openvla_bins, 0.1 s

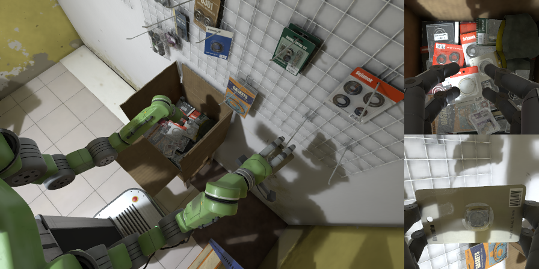R 219 63 670, 69 -34 64, -37 59 72, 104, tips 18 -64 146, 18 56 146, -18 58 146, -18 -57 146. L -114 -92 1145, 23 9 97, 73 64 -23, 31, tips 18 23 146, 18 -23 147, -18 -23 147, -18 23 147. Camera 1913, 3 -37 -93

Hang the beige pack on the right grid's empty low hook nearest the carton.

129 127 129 127 126 128 182 128 127 127 128 129 127 128 128 128 128 128 128 128 128 128 128 128 128 62 128 128 128 128 128 128 128 128 128 128 128 128
